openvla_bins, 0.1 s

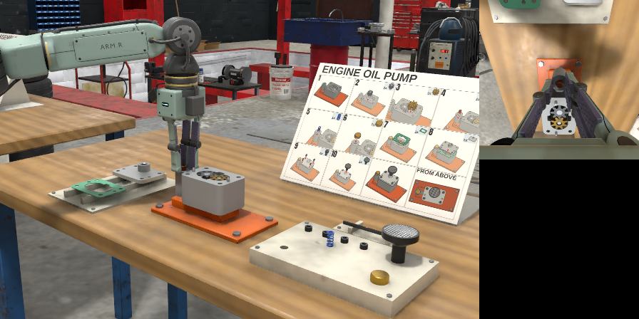R -114 4 1137, -1 96 27, 65 -20 73, 22. Base. Camera 420, 1 -96 -28

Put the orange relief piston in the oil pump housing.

128 120 125 128 128 128 47 128 128 128
